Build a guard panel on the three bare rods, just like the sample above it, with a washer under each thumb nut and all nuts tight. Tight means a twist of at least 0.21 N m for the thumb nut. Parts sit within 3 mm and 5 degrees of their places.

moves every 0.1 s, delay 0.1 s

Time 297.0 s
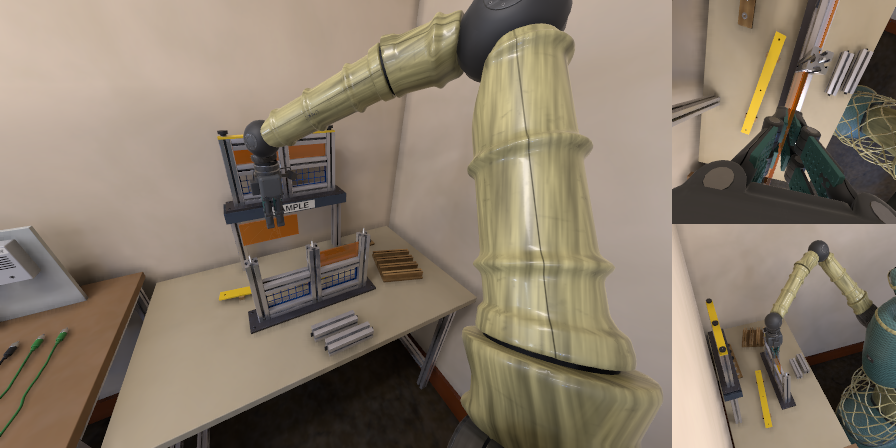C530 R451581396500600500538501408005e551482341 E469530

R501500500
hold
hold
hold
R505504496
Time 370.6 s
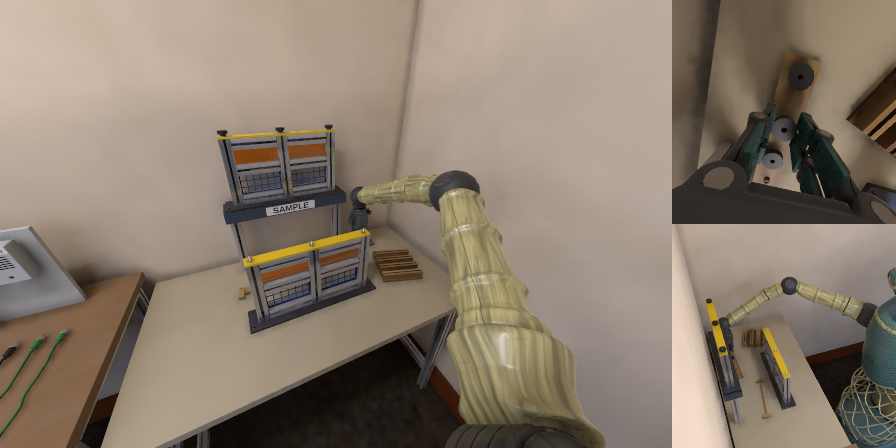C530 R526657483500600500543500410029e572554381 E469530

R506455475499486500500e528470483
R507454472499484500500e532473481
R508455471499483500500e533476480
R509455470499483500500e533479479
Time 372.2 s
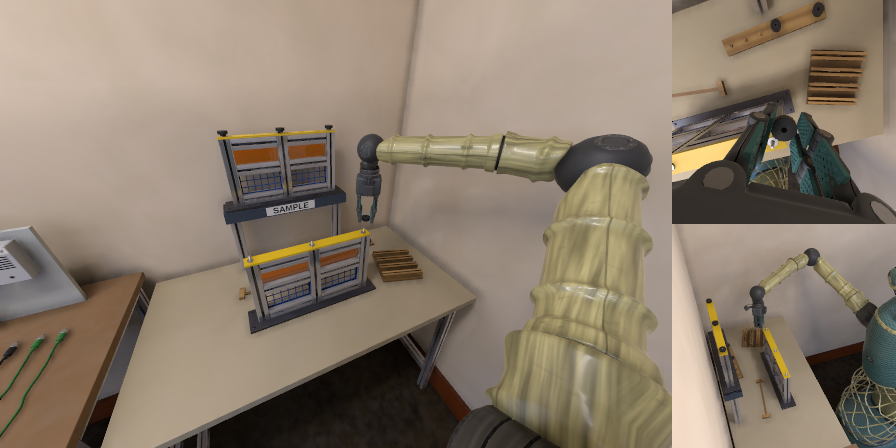C530 R524593427500600501599500484029e616529348 E469530

R495496489499496500500
hold
hold
hold
R497501491501500499500
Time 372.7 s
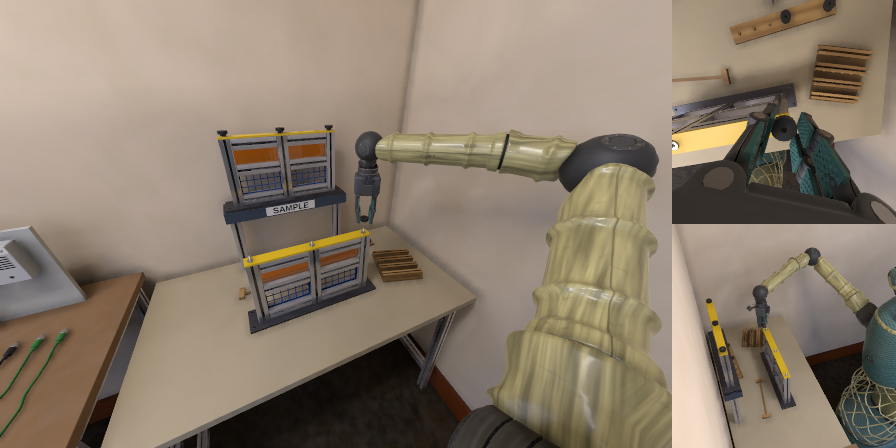C530 R522591421500600500600500491029e617529347 E469530

R496503484501500498500
R497505486501500498500
R499507493
R500506498
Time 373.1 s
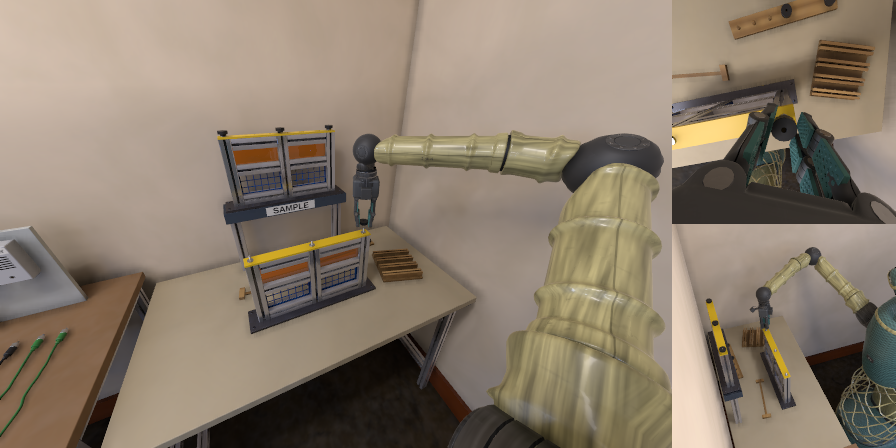C530 R521592417501600501600499491029e618528346 E469530

hold
R499499499
hold
hold
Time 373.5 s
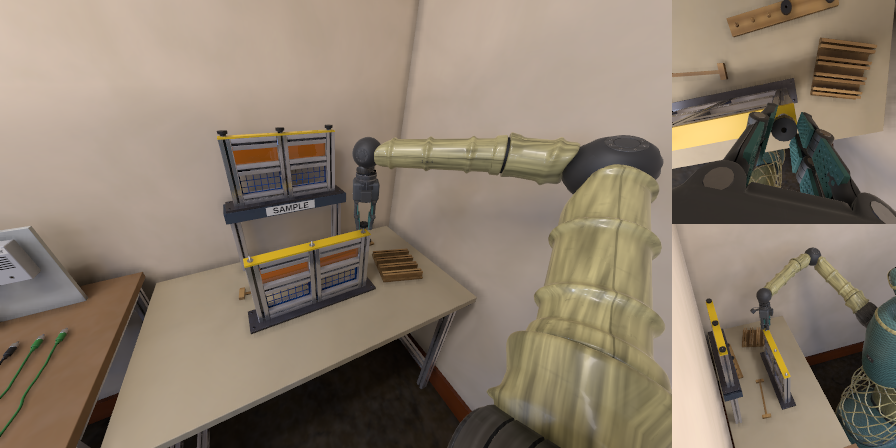C530 R521594416502600501600498491029e618529346 E469530

hold
hold
R499500500
hold
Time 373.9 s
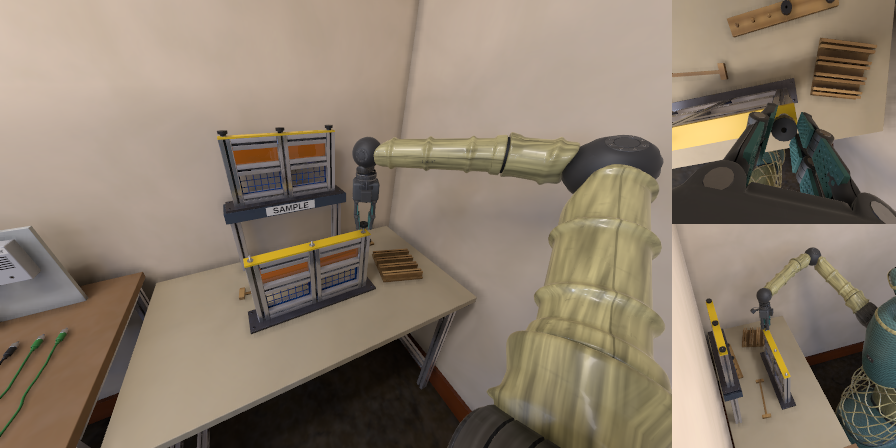C530 R521594416502600501600498491029e618529346 E469530

hold
hold
R500502499
R501506499
R501509499
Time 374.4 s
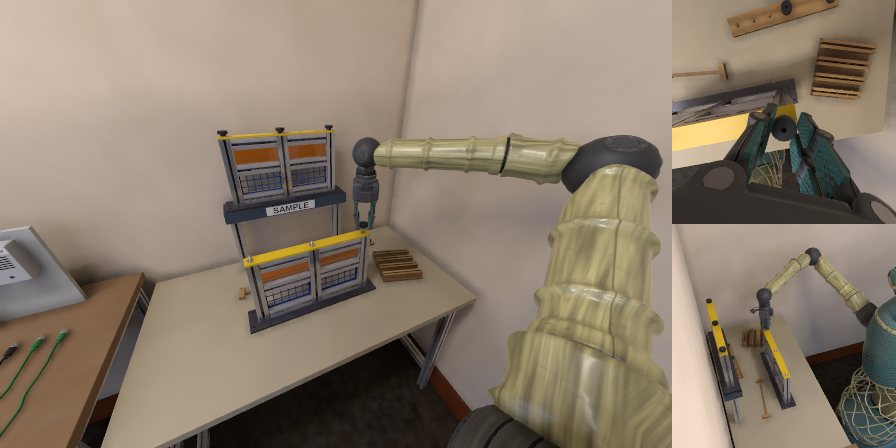C530 R521594416502600501600498491029e618529346 E469530

R500509499
R499505499
hold
hold
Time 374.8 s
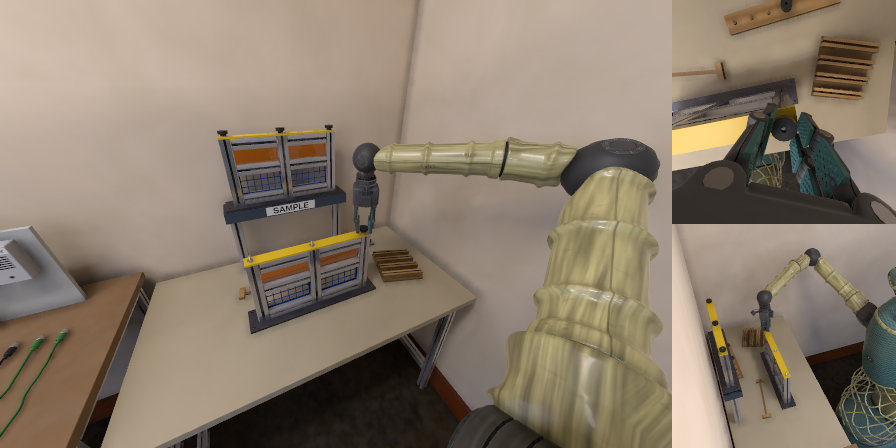C530 R521598416502600501600498491029e619530347 E469530

R500500499500508500500
R500500499500518500500
R500500499500533500500
R500500499500546500500
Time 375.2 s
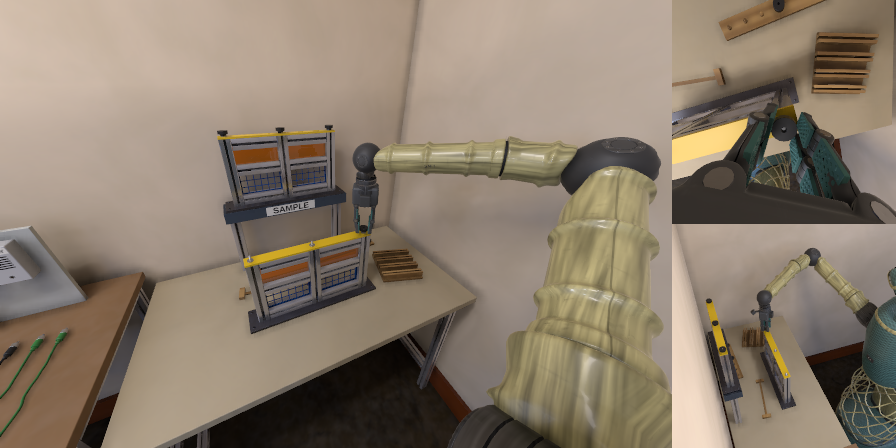C530 R521598416502600501598498478029e619530347 E469530

R500500499500551499500
R500500499500552499500
R500500499500552500500e493483495
R500500499500553500500
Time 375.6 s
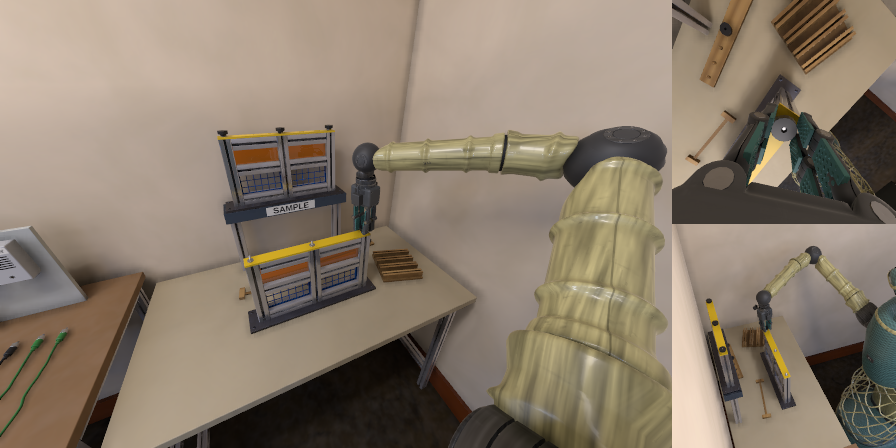C530 R521598416502600499567498425029e616525346 E469530

R500500499500552500500
R500500499500552500500
R499500498500552499500
R499500498499551499500
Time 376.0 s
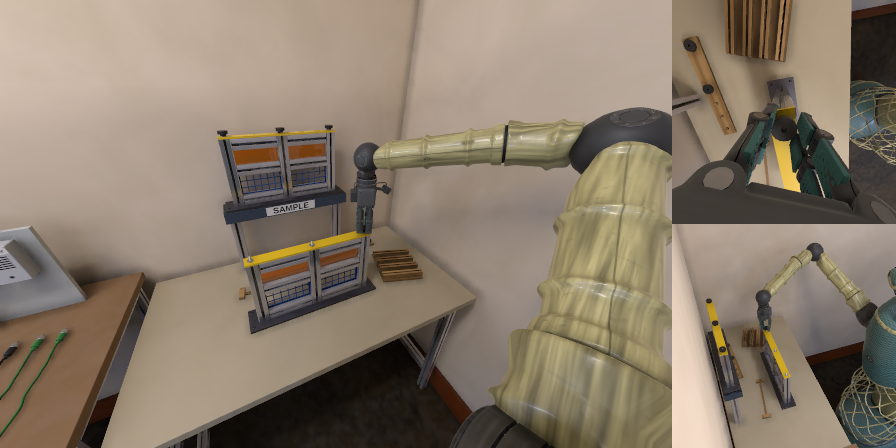C530 R521598416500600498483498401029e613518343 E469530

R499500498499551500500
R499500498500552500500e487476491
R498500498500552500500
R498500498499552500500
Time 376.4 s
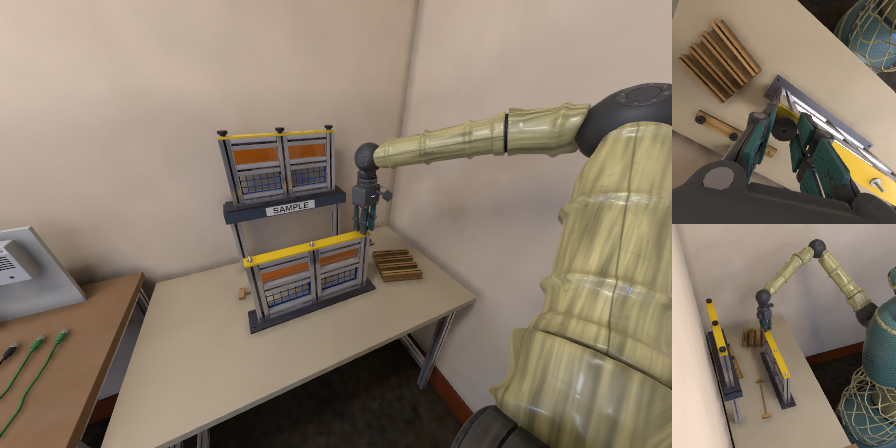C530 R521598416499600498419498442029e609509340 E469530

R498500499499552500500
R498500499500552500500
R498500499500551500500e474471487
R498500499500551500500
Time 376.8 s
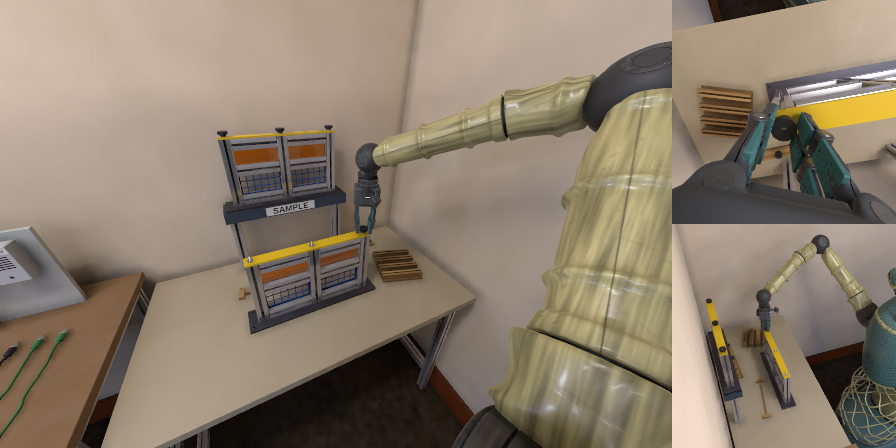C530 R521598416498600499401498517029e601498336 E469530

R498500499500551500500
R498499499500551500500
R498499499500552500500
R498499499500550500500
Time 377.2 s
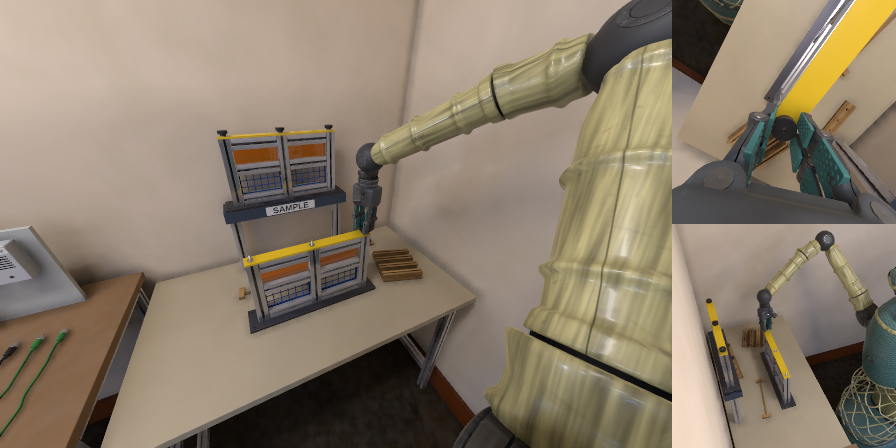C530 R521598416498600501441498581029e588485331 E469530

R498499499500539500500
R498499499500525500500e491494498
R498499499500512500500
hold
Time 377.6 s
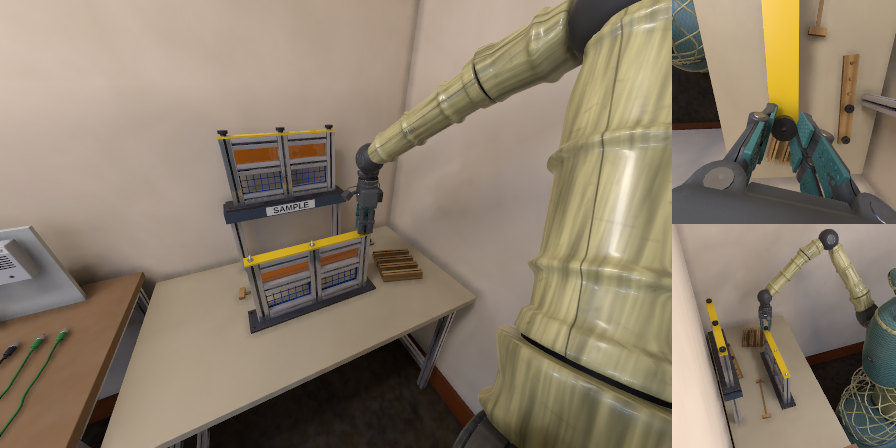C530 R522598416499600502496498600029e577478328 E469530

R498499499500500500500
hold
R498499499500500500515
R498499499500500500511
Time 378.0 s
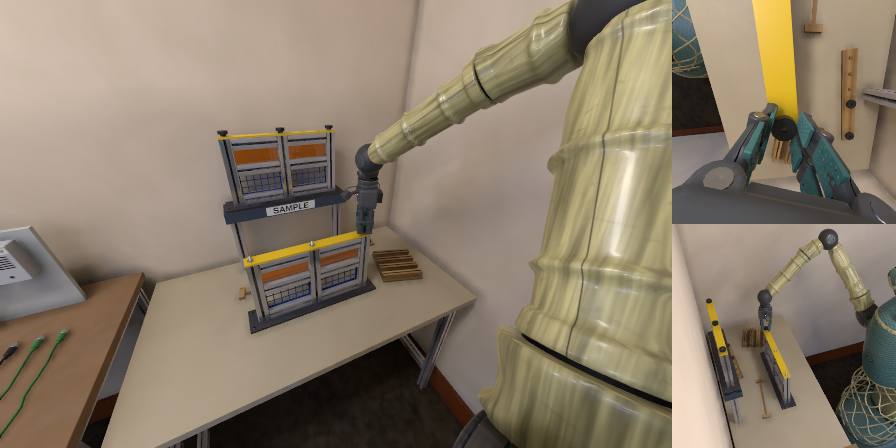C530 R521598416499600502500498600029e577478327 E469530

hold
R500500500
R501500500500498500500
R500500500500491500500
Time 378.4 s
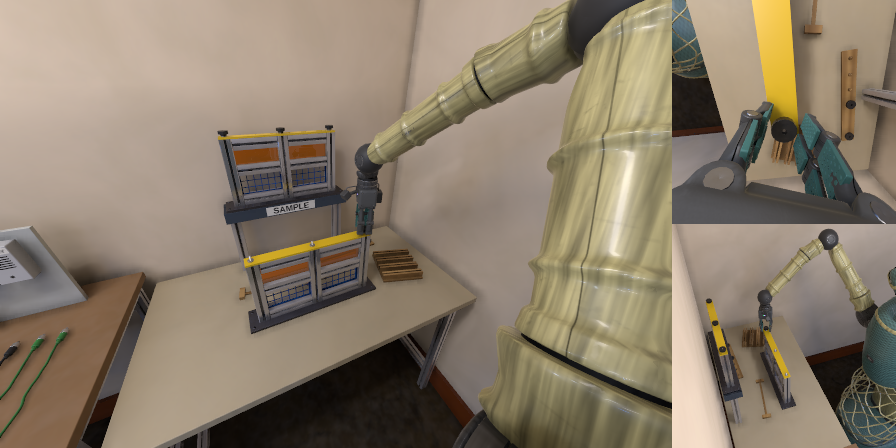C530 R521598416499600502500498600040e577478328 E469530

R500500499500482500500
R500500500500467500500
R500500500500454500500
R500500500500449500500
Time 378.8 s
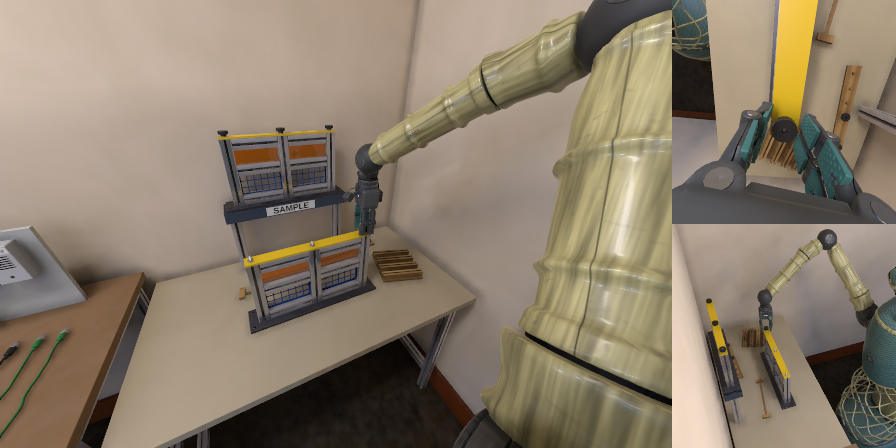C530 R521598416499600502471498596040e584482330 E469530

R499500500500448500500
R499500500500449500500
R499500499499449500500
R500500499499448500500
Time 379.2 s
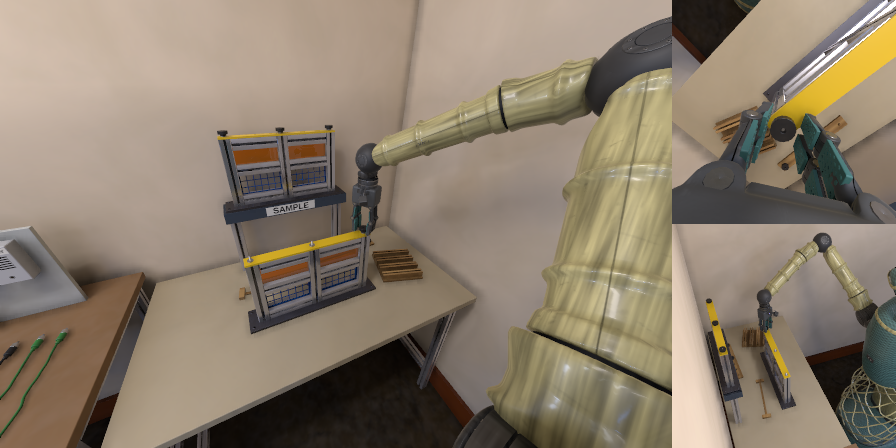C530 R521598416498600500412498547040e599495335 E469530

R500500500500448500500
R499500499500448501500
R499500499500447500500
R500500499500447500500
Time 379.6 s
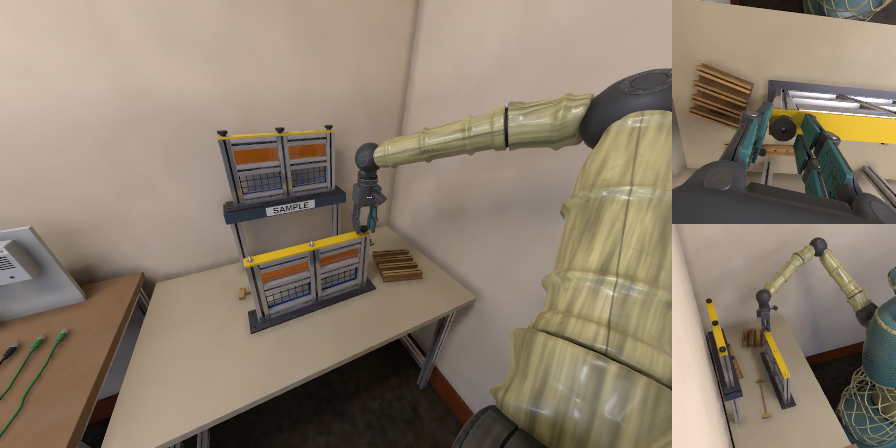C530 R521598416498600498404498471040e609508340 E469530

R500500499500448500500
R500500499500449500500
R499500500500448500500
R499500500500448500500
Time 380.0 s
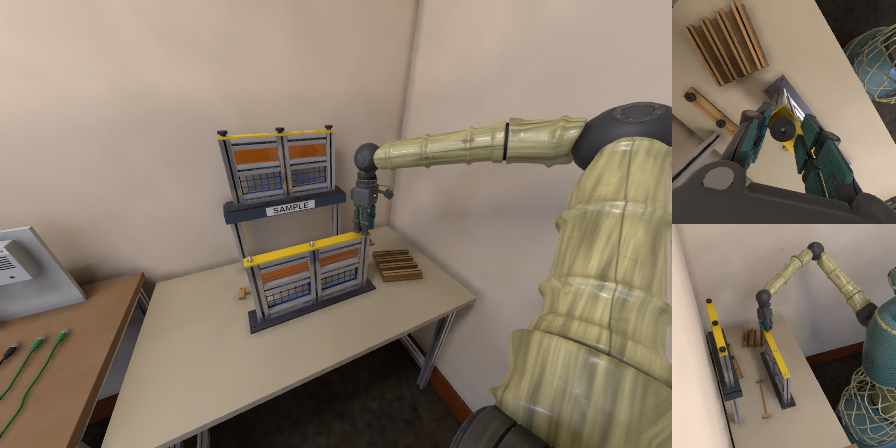C530 R521598416500600498454498411040e614517343 E469530

R499499500500448500500
R500500499500448500500
R500500499500448500500
R499500499500448500500
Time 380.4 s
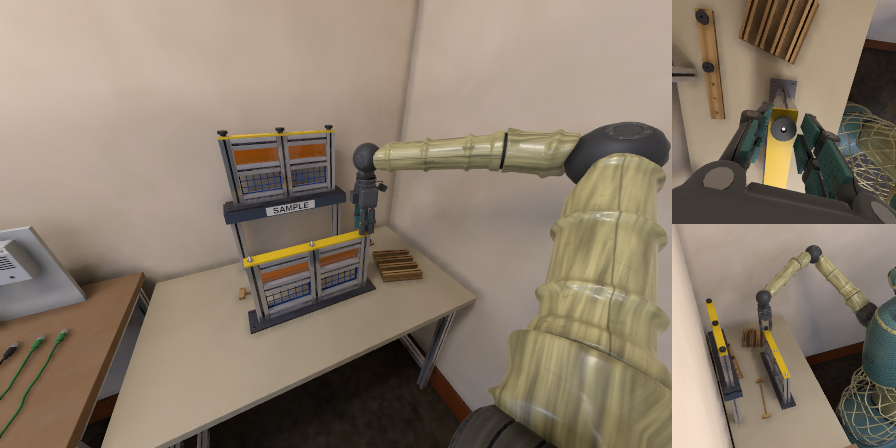C530 R521598416502600499532498405040e616525345 E469530

R499499500500449499500
R499499500500448500500
R499500499500447500500
R500500499500447500500
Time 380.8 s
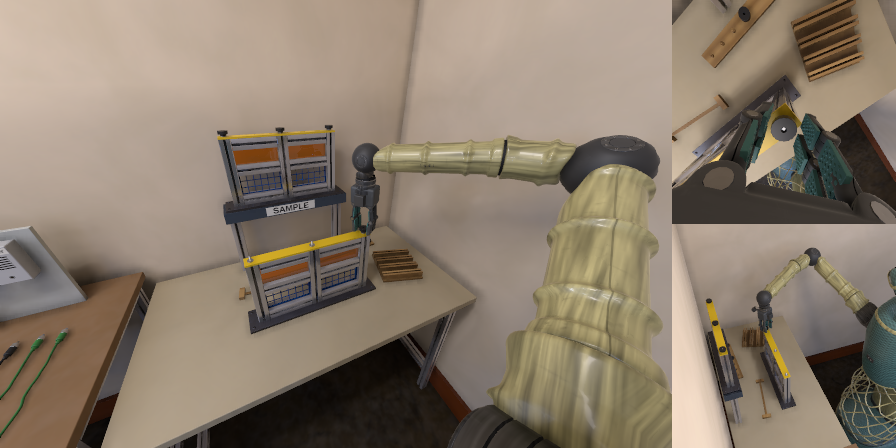C530 R521598416503600500584498446040e618530347 E469530

R500500500500448500500
R499500500500449500500
R499499500500451500500
R500499499500461500500
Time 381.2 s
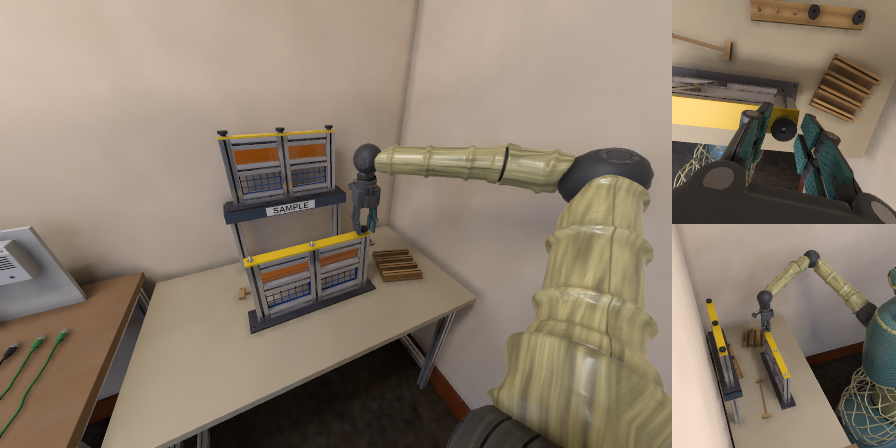C530 R521598416501600502595498532040e621535348 E469530

R500500499500475500500
R499499500500488500500
R499499500
hold
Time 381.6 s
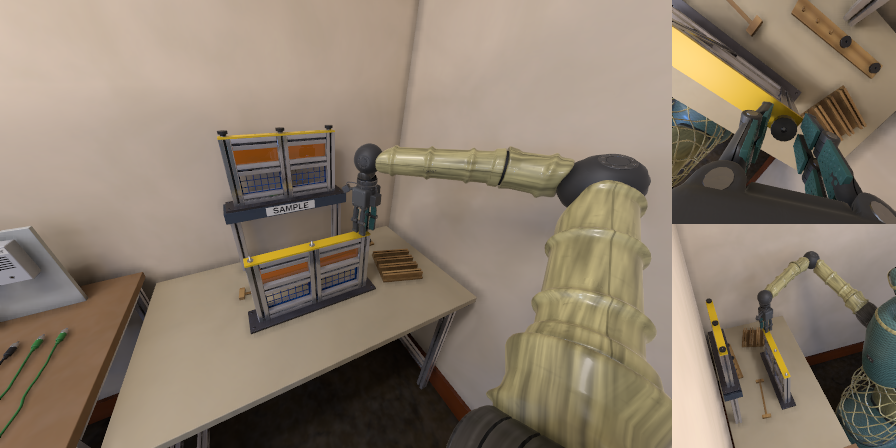C530 R521598416500600502573498568040e621537348 E469530

R500500499500500500480
hold
hold
hold
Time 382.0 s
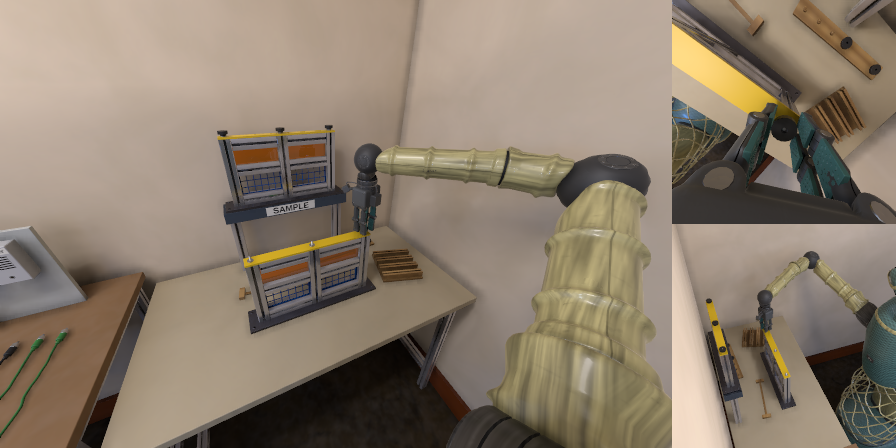C530 R521598416500600502573499569029e622537348 E469530

R500500500501502500500
R500500500500509500500
R500500500500518499500
R500500500500533499500
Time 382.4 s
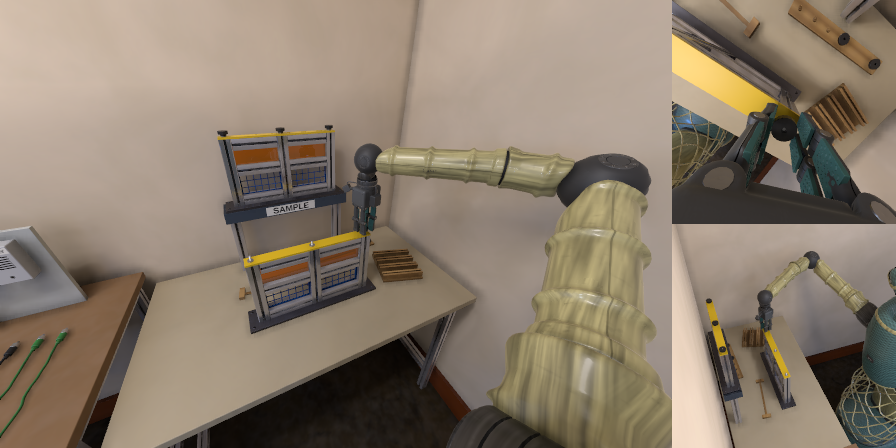C530 R521598416500600502579498561029e622537348 E469530

R500500499500546500500
R500500499500551500500
R500500499500552499500
R500500499500552499500
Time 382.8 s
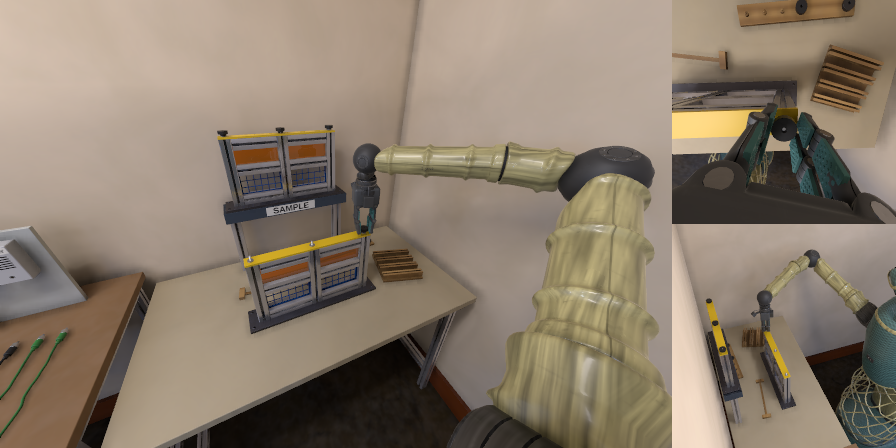C530 R521598416502600501600498498029e620534348 E469530

R500500499500553500500
R500500499500552500500e494485496
R500500499500552499500
R500499499500552499500
